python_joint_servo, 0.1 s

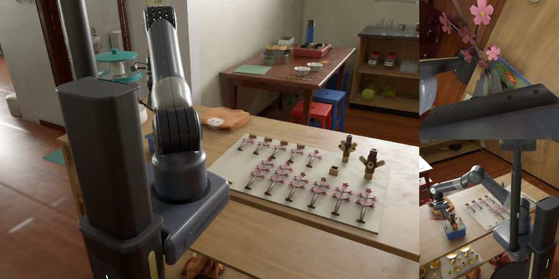R joints -43 56 53 15 86 87, 415 414 978, -36 2 -93, 68 69 -24, 10. Torso joints 543. Base. Camera -543 -474 1449, 76 48 -44, 52 -85 -3
arm.servo_j([-0.753, 0.984, 0.918, 0.266, 1.498, 1.511])
arm.gripper.move(0.010)
torso.move(0.543)
base.move(0.000, 0.000, 0.000)

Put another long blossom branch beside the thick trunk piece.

arm.servo_j([-0.746, 0.996, 0.920, 0.265, 1.485, 1.500])
arm.gripper.move(0.000)
